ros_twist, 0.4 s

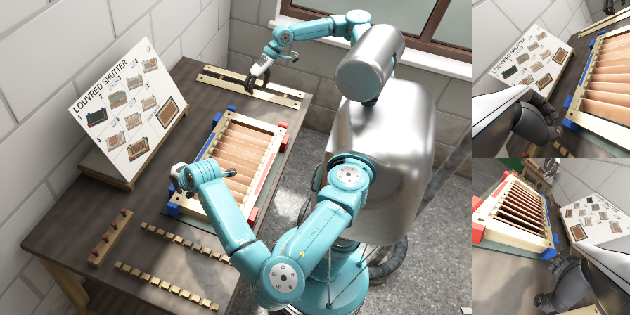R 485 -296 92, -1 0 -100, 56 83 -1, 49, tips 15 14 124, 21 79 126, 4 79 125. L 490 320 174, 0 1 -100, -87 50 0, 13, tips 15 -33 124, 21 -60 125, 4 -61 125. Base. Camera 189 851 1040, 19 -62 -76, -93 -37 7

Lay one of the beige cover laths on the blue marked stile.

right_twist: {linear: {x: 0.107, y: -0.133, z: -0.072}, angular: {x: -0.01, y: 0.00, z: 1.13}}
right_gripper: {position: 0.050}
right_thumb: {thumb_x: 0.000, thumb_y: 0.000, thumb_z: 0.000}
right_index: {index_x: 0.000, index_y: 0.000, index_z: 0.000}
right_middle: {middle_x: 0.000, middle_y: 0.000, middle_z: 0.000}
left_twist: {linear: {x: 0.000, y: 0.000, z: 0.000}, angular: {x: 0.00, y: 0.00, z: 0.00}}
left_gripper: {position: 0.012}
left_thumb: {thumb_x: 0.000, thumb_y: 0.000, thumb_z: 0.000}
left_index: {index_x: 0.000, index_y: 0.000, index_z: 0.000}
left_middle: {middle_x: 0.000, middle_y: 0.000, middle_z: 0.000}
cmd_vel: {linear: {x: 0.000, y: 0.000}, angular: {z: 0.000}}
